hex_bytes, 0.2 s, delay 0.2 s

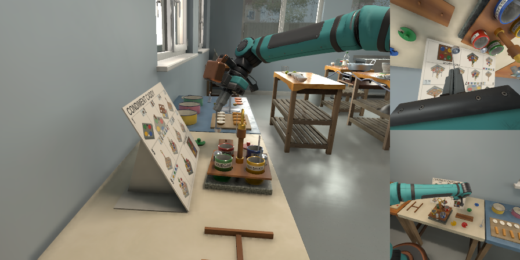R 81 218 924, -50 82 -28, 50 1 -86, 1. Camera 408, 0 31 95, 100 -1 0

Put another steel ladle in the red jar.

7C28C08577EC8047E3FFF
